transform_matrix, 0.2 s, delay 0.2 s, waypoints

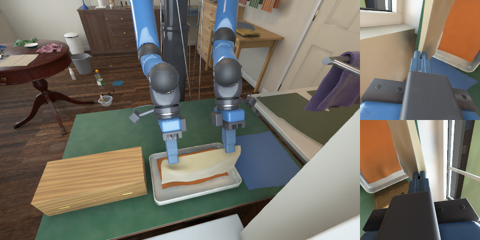R 741 -213 172, 49 0 -87, 87 -1 49, 2. L 744 -38 172, 49 -1 -87, -87 1 -49, 2. Base. Camera 1011 -275 569, -71 21 -67, 25 97 3
right matrix: 0.013 0.870 0.493 0.741 1.000 -0.013 -0.003 -0.213 0.004 0.493 -0.870 0.172; gripper: 0.002
left matrix: -0.013 -0.871 0.491 0.744 -1.000 0.011 -0.008 -0.038 0.001 -0.491 -0.871 0.172; gripper: 0.002
base: 0.000 0.000 0.000

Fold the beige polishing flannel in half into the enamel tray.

right matrix: 0.013 0.869 0.494 0.743 1.000 -0.013 -0.004 -0.214 0.003 0.494 -0.870 0.171; gripper: 0.000
left matrix: -0.013 -0.873 0.488 0.745 -1.000 0.011 -0.006 -0.038 -0.001 -0.488 -0.873 0.170; gripper: 0.000
